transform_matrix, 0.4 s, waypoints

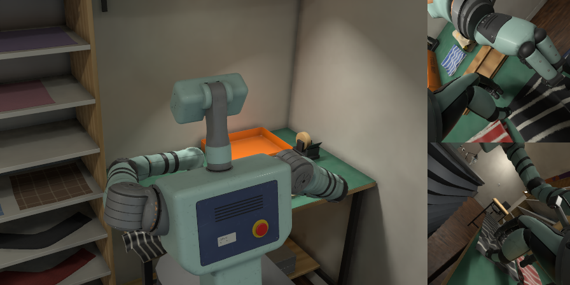R 348 -139 36, 1 44 -90, 1 90 44, 30, tips 13 18 104, 17 61 106, 3 61 105. L 438 -146 34, 0 37 -93, 1 93 37, 30, tips 13 -18 104, 18 -61 105, 3 -60 106. Base. Camera -853 535 1013, 78 -44 -44, -48 -88 2
right matrix: -1.000 0.011 0.006 0.348 0.013 0.898 0.440 -0.139 0.000 0.440 -0.898 0.036; gripper: 0.030; thumb: 0.013 0.018 0.104; index: 0.017 0.061 0.106; middle: 0.003 0.061 0.105
left matrix: -1.000 0.010 0.002 0.438 0.010 0.928 0.373 -0.146 0.002 0.373 -0.928 0.034; gripper: 0.030; thumb: 0.013 -0.018 0.104; index: 0.018 -0.061 0.105; middle: 0.003 -0.060 0.106
base: 0.000 0.000 0.000

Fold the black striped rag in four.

right matrix: -1.000 0.011 0.005 0.348 0.012 0.898 0.440 -0.142 0.000 0.440 -0.898 0.079; thumb: 0.013 0.017 0.105; index: 0.018 0.061 0.105; middle: 0.004 0.061 0.105
left matrix: -1.000 0.010 0.004 0.438 0.011 0.928 0.373 -0.149 0.000 0.373 -0.928 0.078; index: 0.018 -0.061 0.106
